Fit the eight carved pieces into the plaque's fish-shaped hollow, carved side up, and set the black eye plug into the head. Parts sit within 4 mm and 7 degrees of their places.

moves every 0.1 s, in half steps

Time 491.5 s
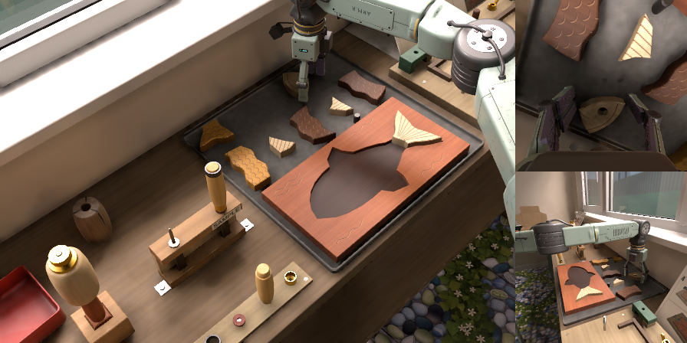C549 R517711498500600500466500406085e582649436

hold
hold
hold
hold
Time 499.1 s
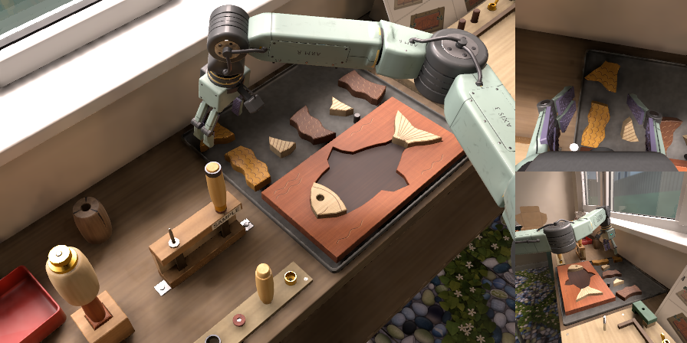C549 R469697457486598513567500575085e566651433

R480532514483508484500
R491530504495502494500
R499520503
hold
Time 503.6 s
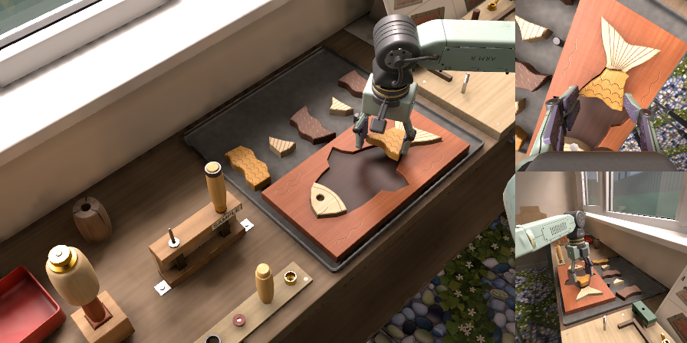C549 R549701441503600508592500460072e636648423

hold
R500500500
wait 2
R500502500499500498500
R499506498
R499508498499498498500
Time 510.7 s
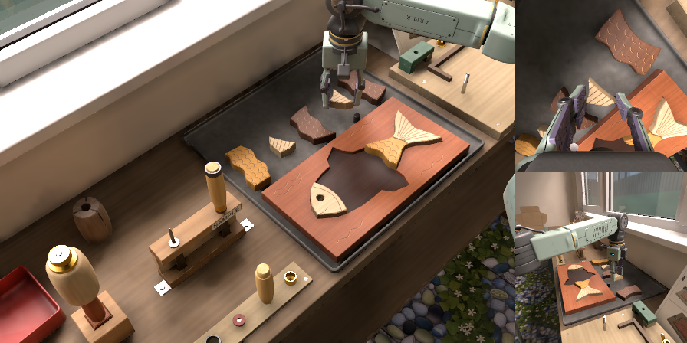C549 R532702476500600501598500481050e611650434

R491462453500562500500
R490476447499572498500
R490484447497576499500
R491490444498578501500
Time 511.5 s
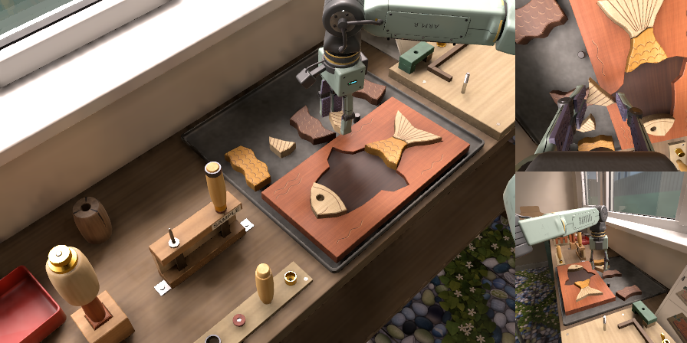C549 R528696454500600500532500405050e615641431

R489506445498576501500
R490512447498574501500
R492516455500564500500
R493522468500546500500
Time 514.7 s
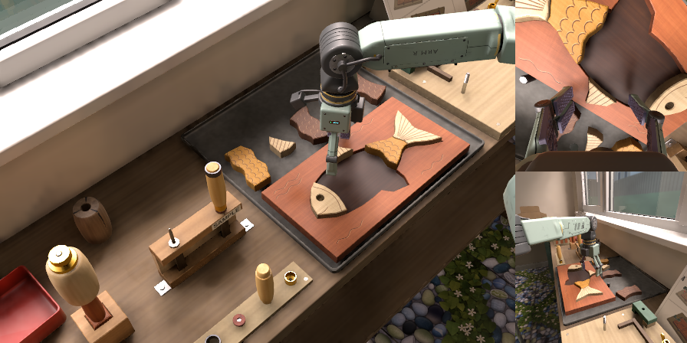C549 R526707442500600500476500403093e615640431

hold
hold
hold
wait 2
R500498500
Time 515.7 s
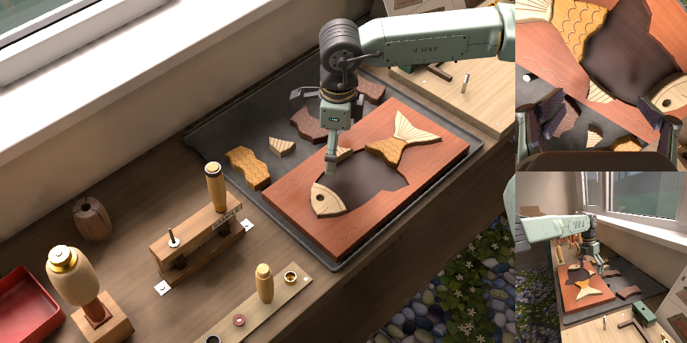C549 R525704442500600501476501403111e615639430

R491450527522486514500
R482446549533476517500
R472450571540466518500
R464472582528458507500
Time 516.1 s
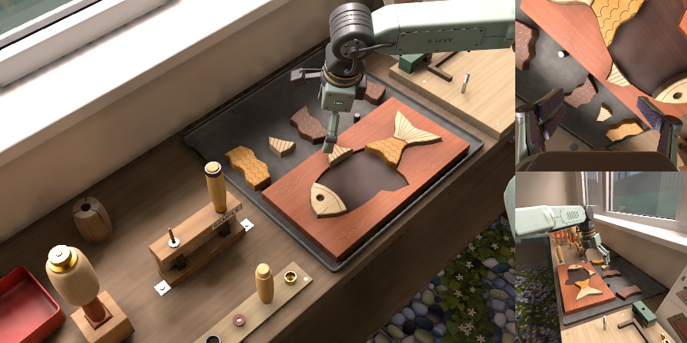C549 R523695449489598517488516402111e619635428

R466502585498456487500
R470532575474460475500
R478552555465470473500
R486554531473480480500
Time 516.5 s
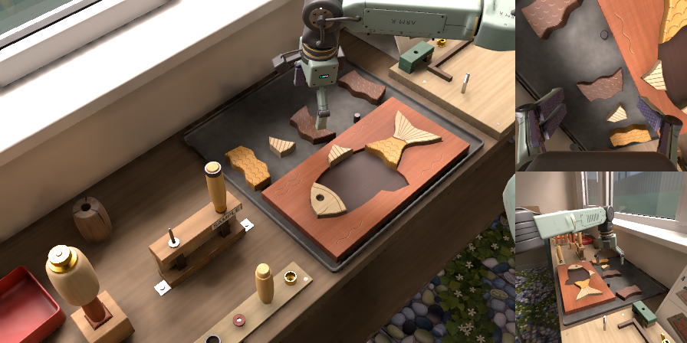C549 R516698467495600506521507402111e604641433

R495544513486492489500
R499528503
R500514500502500499500
hold
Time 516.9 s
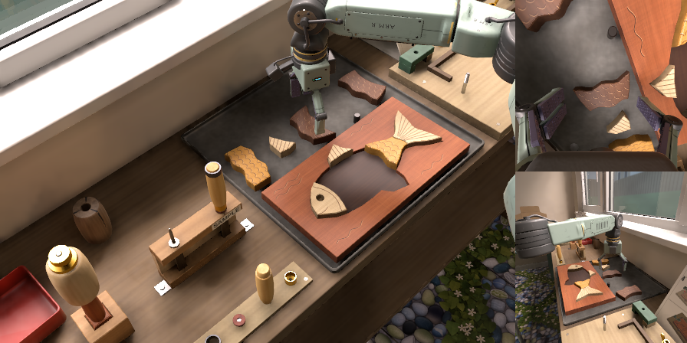C549 R515705468500600500525500403111e599644435

hold
hold
R500508500
R500518500
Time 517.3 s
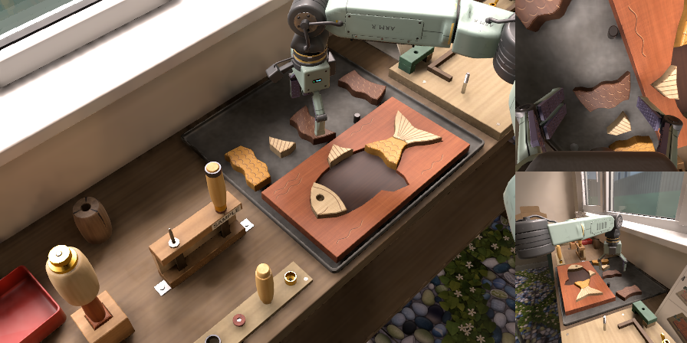C549 R515706469500600500525500403111e599645435

R500526500
R500528500
R500526500
R500522500
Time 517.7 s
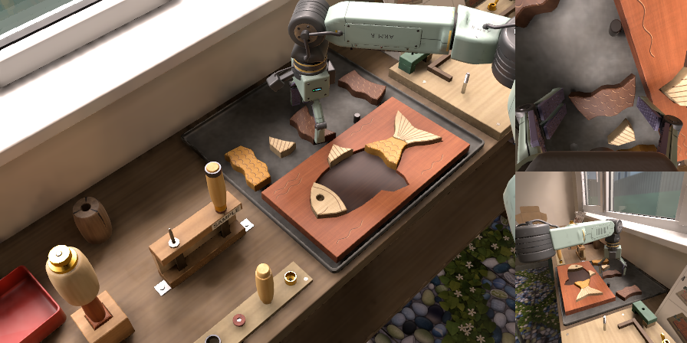C549 R515712469500600500525500403111e599647435

R500512500
hold
hold
R500500500500500500487
hold
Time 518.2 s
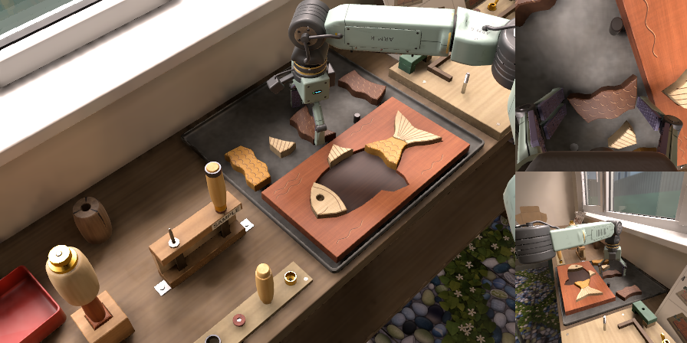C549 R515713469500600500525500403110e599648436

hold
hold
hold
hold
R500498500500500500494
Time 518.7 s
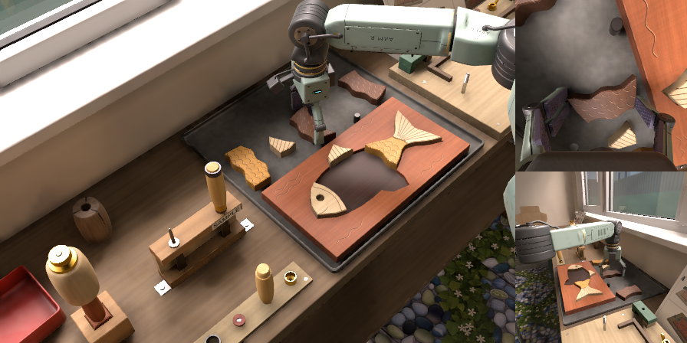C549 R515712469500600500525500403103e599648436

R500488500
R501474497500502500500
R505460493500516500500
R512454488500534500500
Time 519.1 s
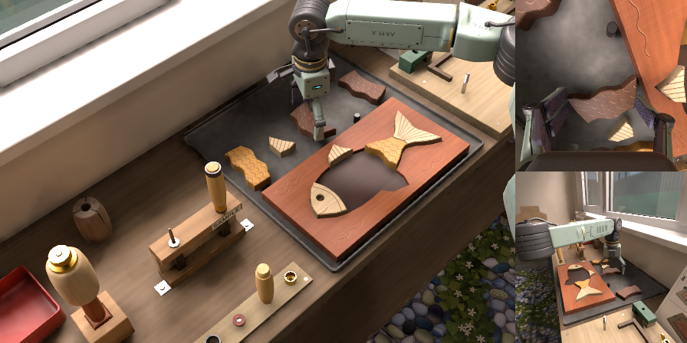C549 R516708468500600500520500402103e600645435

R517460481500552500500
R521470474500564500500e527478491
R524478471500572500500e533484491
R525484470498574501500e531480490
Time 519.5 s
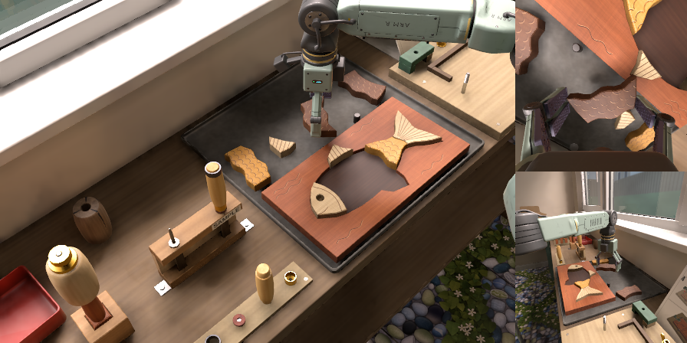C549 R520701463500600501477501403103e605640433

R524488473498572501500
R524490473500574500500
R524490471499572498500
R524492471497572499500
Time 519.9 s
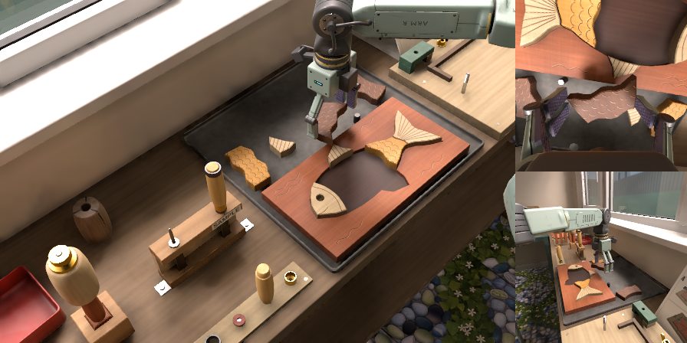C549 R525699457500600501431501428103e611635430

R524494471498572501500
R524496473500572500500e528492489
R524494473500572500500e528508493
R524496473500572500500e527502491
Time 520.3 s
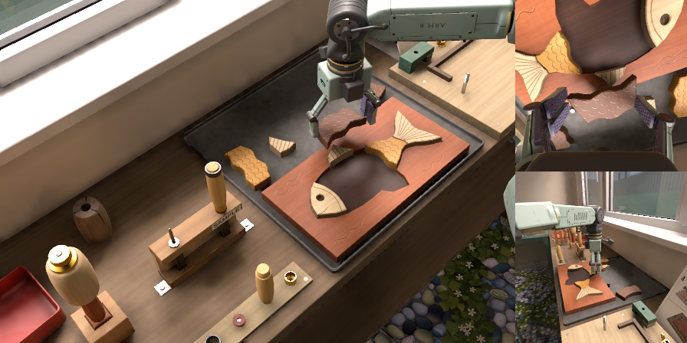C549 R530698451500600501404500472103e617633428

R524496471499574498500e527490487
R524498471497574499500e527504491
R524498471498572501500e527506491
R524500473500572500500e529494486
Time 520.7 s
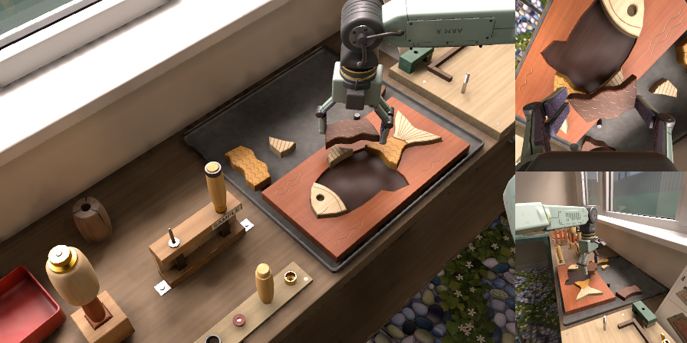C549 R535697445500600500403500526103e623633425

R524500471499572498500e525498488
R524502471499574498500e527510491
R524504473500572500500e527500487
R524506473500572500500e524484482
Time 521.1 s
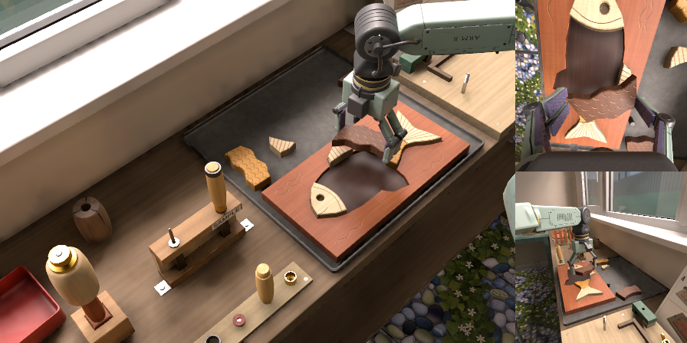C549 R540698439500600501429500571103e629632423

R522510476498564501500e520482481
R517514481498554501500e515488486
R512520488500534500500
R504524494500514500500
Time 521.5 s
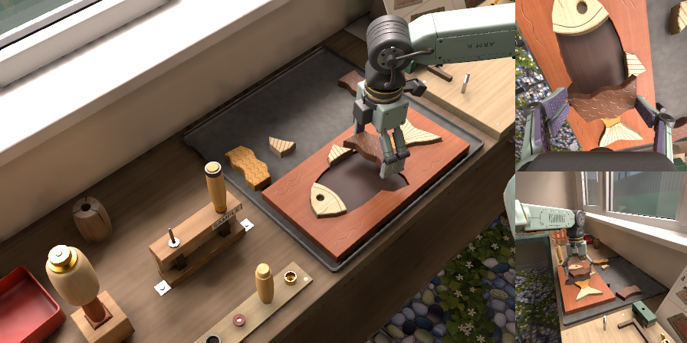C549 R544701435500600500461500592103e632630420

R501518497
R500508500
hold
hold
R500502500
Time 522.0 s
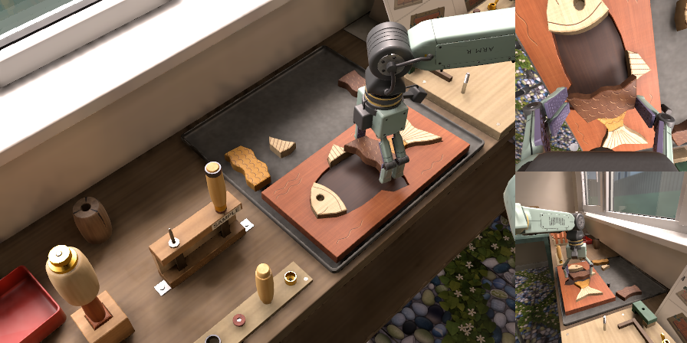C549 R544703434500600500462500592103e632630420

R497506499
R497508499500502500500
R500510500
R500510500
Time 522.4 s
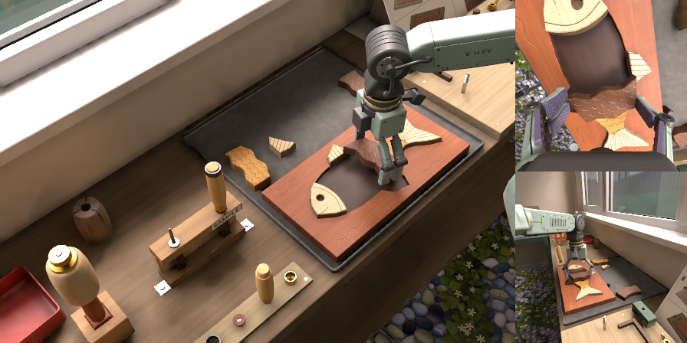C549 R543704434500600500463500593103e632631420

R500510500
R500510500
R500510500
R500510500
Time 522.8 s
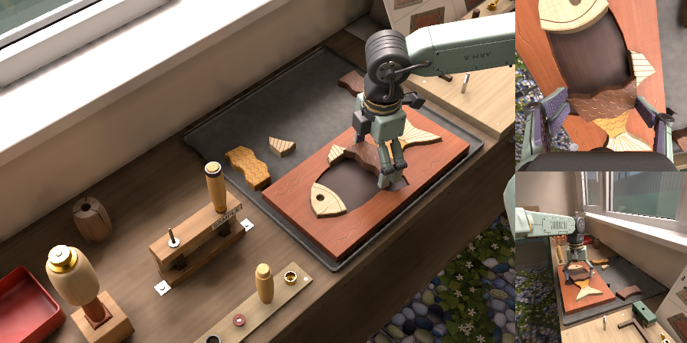C549 R544707434500600500463500593103e632632421

R500510500
R500508500
R500508500
R500508500
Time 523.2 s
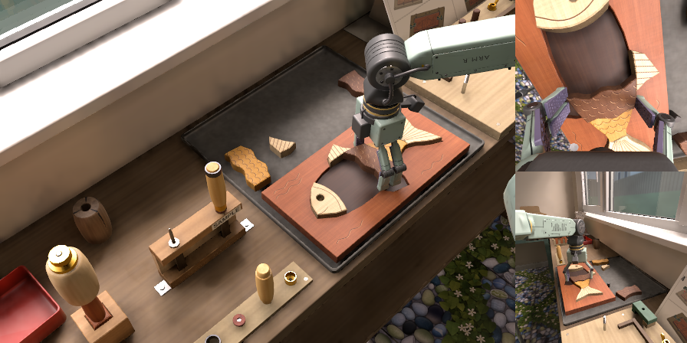C549 R543709434500600500463500593103e632633421

R500506500
R500504500
hold
hold
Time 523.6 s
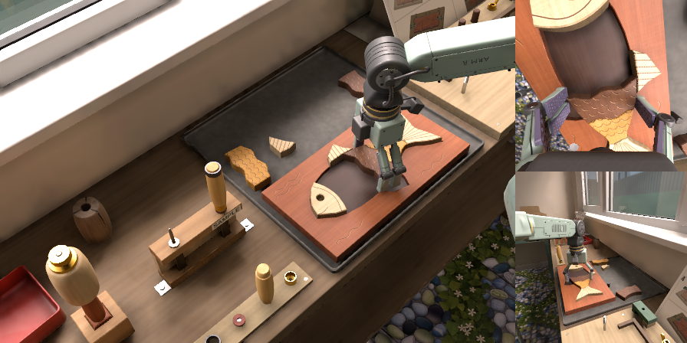C549 R543709434500600500463500593103e632633421

R502500499500500500510
R502500499500500500509
R500500500
hold
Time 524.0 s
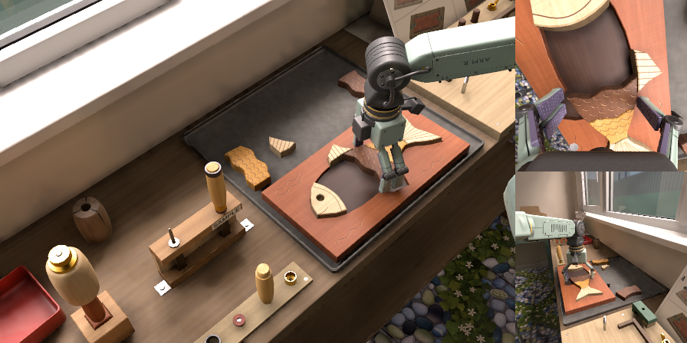C549 R544710434500600500463500593112e632633421

hold
R500496500
R500488500
R498480501
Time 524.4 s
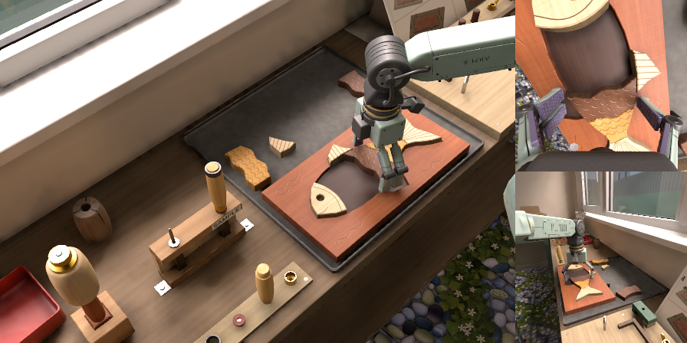C549 R543709434500600500463500593112e632633421

R491468504509498505500
R478454510521498512500
R464444517536498520500e518494487
R450440524547498528500e521512492
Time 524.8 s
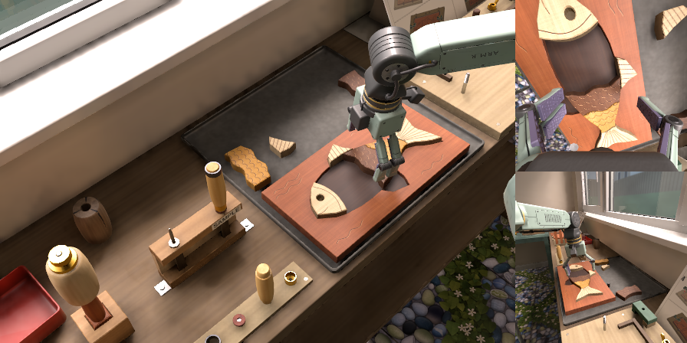C549 R539700436492599515462483591112e634629419

R439442530551496533500e515532504
R430444534551496535500e504538513
R418456537539494530500e478528524
R404470540520494519500
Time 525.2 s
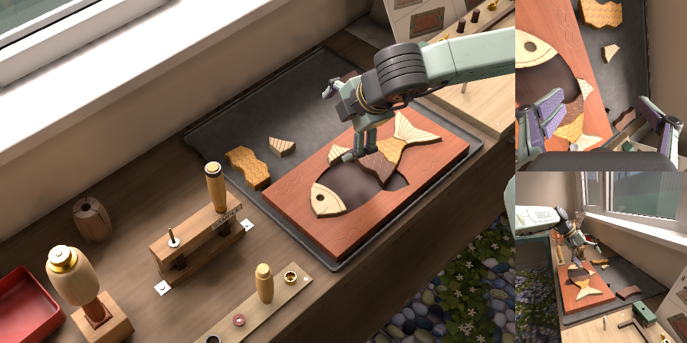C549 R525688443470584545468446578112e634635421

R398490543496494502500
R412512538471494481500
R426530531454494469500
R438540523449496463500
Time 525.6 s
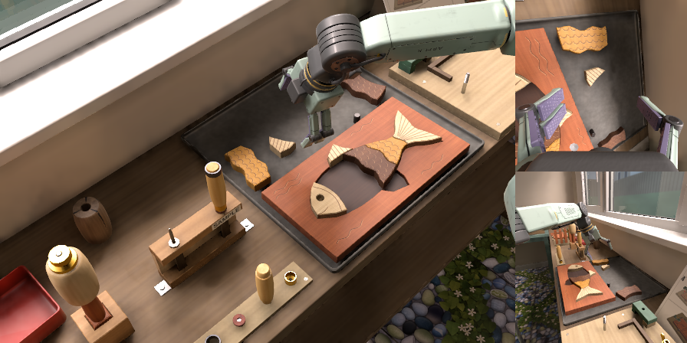C549 R506690451477593530460463584112e611636431

R452544515453496463500
R461548510459496466500
R475546508473498477500e417518507
R488538503488500490500
